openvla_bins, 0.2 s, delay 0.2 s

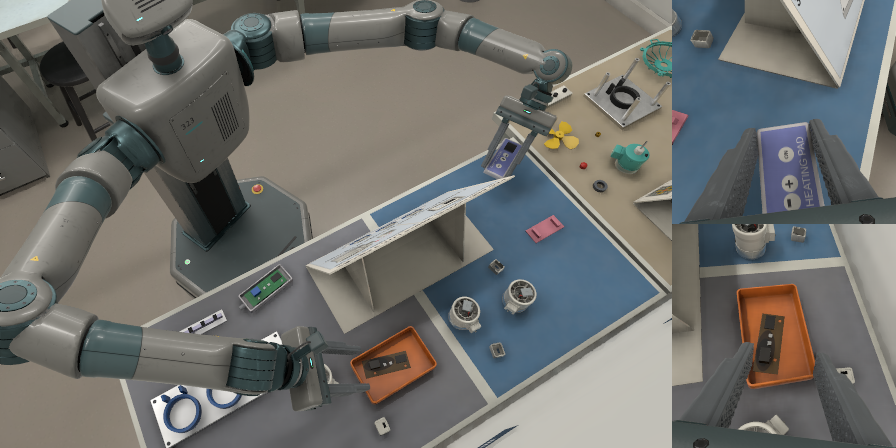R 40 276 874, 65 24 72, 21 85 -48, 60. L 404 -140 1151, -34 84 42, -82 -49 31, 51. Base. Camera 1029, -4 -48 -87

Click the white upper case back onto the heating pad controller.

128 128 128 128 128 128 119 92 130 115 128 131 134 82 128 128 128
